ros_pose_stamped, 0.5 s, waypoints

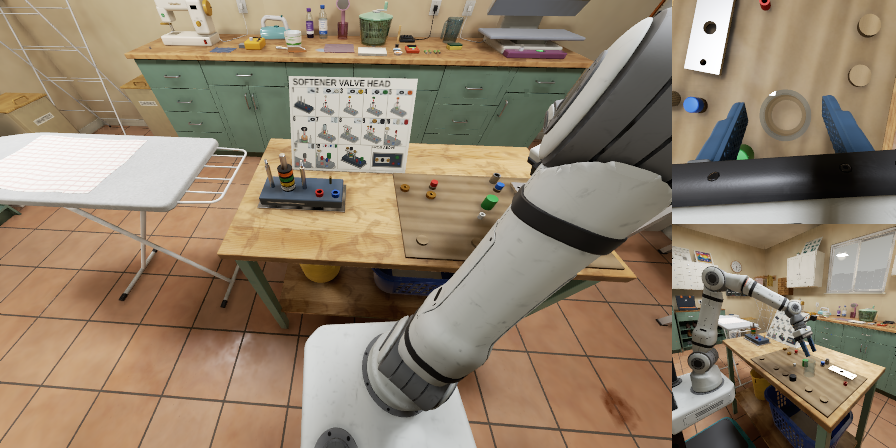R 411 -424 136, 7 -49 -87, -99 -15 1, 66. Base. Camera 0 146 527, 63 -3 -77, -5 -100 0
pose: {position: {x: 0.4115, y: -0.4239, z: 0.1357}, orientation: {x: 0.734, y: -0.628, z: 0.194, w: 0.171}}
gripper: {position: 0.0657}
base: {forward: 0.0000, left: 0.0000, turn_left: 0.000}

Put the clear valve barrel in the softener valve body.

pose: {position: {x: 0.4119, y: -0.4238, z: 0.0821}, orientation: {x: 0.734, y: -0.628, z: 0.194, w: 0.171}}
